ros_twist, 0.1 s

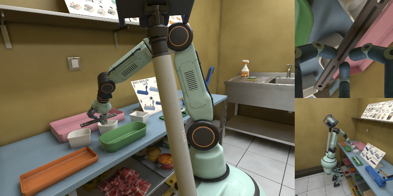R 436 210 135, 56 -1 -83, 83 -2 56, 20, tips 0 -21 132, 14 9 131, -14 9 131. Base. Camera -308 531 435, 71 -65 -25, -69 -72 -7

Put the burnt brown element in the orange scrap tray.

twist: {linear: {x: -0.020, y: 0.057, z: 0.007}, angular: {x: -0.02, y: 0.12, z: 0.00}}
gripper: {position: 0.006}
thumb: {thumb_x: 0.000, thumb_y: 0.000, thumb_z: 0.000}
index: {index_x: 0.000, index_y: 0.000, index_z: 0.000}
middle: {middle_x: 0.000, middle_y: 0.000, middle_z: 0.000}
cmd_vel: {linear: {x: 0.000, y: 0.000}, angular: {z: 0.00}}
